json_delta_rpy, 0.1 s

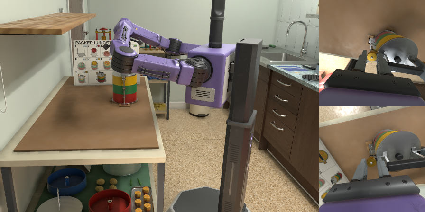R 548 -3 187, 1 0 -100, -50 86 0, 31. L 469 133 186, 0 0 -100, 51 -86 0, 31. Base. Camera -309 1432 536, 38 -86 -33, -91 -41 2

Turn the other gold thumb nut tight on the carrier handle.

{"right": {"position": {"x": 0.0, "y": 0.1, "z": 6.5}}, "left": {"position": {"x": 0.1, "y": 0.0, "z": 6.5}}}
